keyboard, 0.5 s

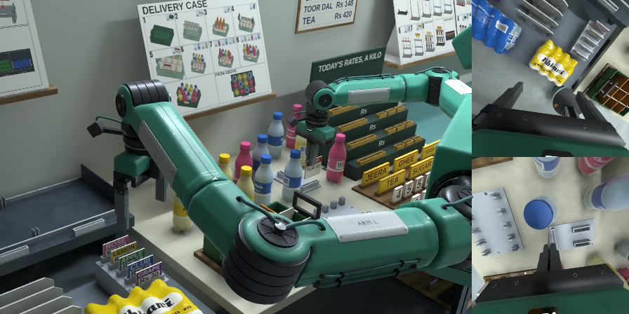R 282 798 1670, 0 100 0, -68 -1 74, 2. L -129 592 992, 1 100 0, 46 0 89, 110. Base. Camera 901, 3 43 90, 100 -7 0

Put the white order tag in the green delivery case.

R> a11 r58 s99 x2
